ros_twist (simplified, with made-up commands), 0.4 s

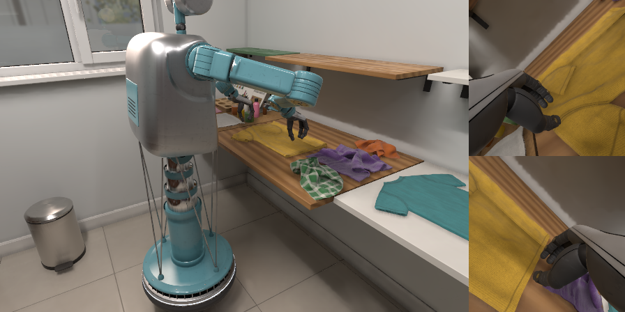R 490 -188 863, 7 0 -100, 100 0 7, 27, tips 15 26 124, 21 67 125, 4 68 125. L 436 145 871, 7 0 -100, -100 0 -7, 27, tips 15 -26 124, 21 -68 125, 4 -67 125. Base. Camera -348 -1116 1328, 45 79 -41, 87 -50 -2

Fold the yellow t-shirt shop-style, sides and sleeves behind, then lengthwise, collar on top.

right_twist: {linear: {x: -0.080, y: -0.003, z: -0.038}, angular: {x: 0.00, y: -0.03, z: 0.00}}
right_gripper: {position: 0.027}
right_thumb: {thumb_x: 0.000, thumb_y: 0.000, thumb_z: 0.000}
right_index: {index_x: 0.000, index_y: 0.000, index_z: 0.000}
right_middle: {middle_x: 0.000, middle_y: 0.000, middle_z: 0.000}
left_twist: {linear: {x: -0.120, y: -0.034, z: -0.037}, angular: {x: 0.00, y: -0.02, z: 0.00}}
left_gripper: {position: 0.027}
left_thumb: {thumb_x: 0.000, thumb_y: 0.000, thumb_z: 0.000}
left_index: {index_x: 0.000, index_y: 0.000, index_z: 0.000}
left_middle: {middle_x: 0.000, middle_y: 0.000, middle_z: 0.000}
cmd_vel: {linear: {x: 0.000, y: 0.000}, angular: {z: 0.000}}
